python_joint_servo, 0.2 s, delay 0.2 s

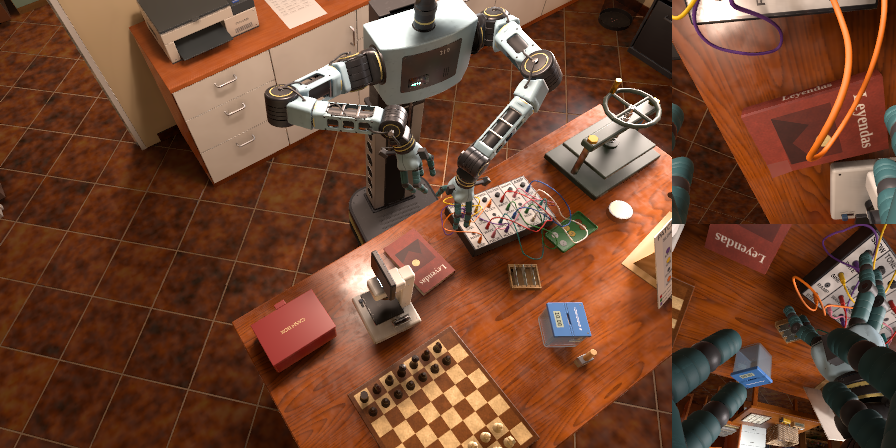R joints 127 70 -114 128 100 -66 -76, 438 -183 1146, 32 30 -90, -69 73 0, 48, tips 19 -32 131, 19 32 131, -19 32 131, -19 -32 131. L joints 102 0 -121 80 -67 55 64, 457 -69 961, -1 -15 -99, 100 -8 0, 112, tips 19 66 131, 19 -66 131, -19 -66 131, -19 66 131. Torso joints 782. Base. Camera 1139 -650 2265, -51 14 -85, 37 93 -6
right.servo_j([2.214, 1.217, -1.991, 2.241, 1.743, -1.148, -1.326])
right.gripper.move(0.048)
right.move_thumb(0.019, -0.032, 0.131)
right.move_index(0.019, 0.032, 0.131)
right.move_middle(-0.019, 0.032, 0.131)
right.move_ring(-0.019, -0.032, 0.131)
left.servo_j([1.779, 0.009, -2.120, 1.388, -1.161, 0.952, 1.118])
left.gripper.move(0.112)
left.move_thumb(0.019, 0.066, 0.131)
left.move_index(0.019, -0.066, 0.131)
left.move_middle(-0.019, -0.066, 0.131)
left.move_ring(-0.019, 0.066, 0.131)
torso.move(0.782)
base.move(0.000, 0.000, 0.000)

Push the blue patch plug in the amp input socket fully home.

right.move_thumb(0.019, -0.033, 0.131)
left.servo_j([1.780, 0.013, -2.122, 1.392, -1.162, 0.950, 1.117])
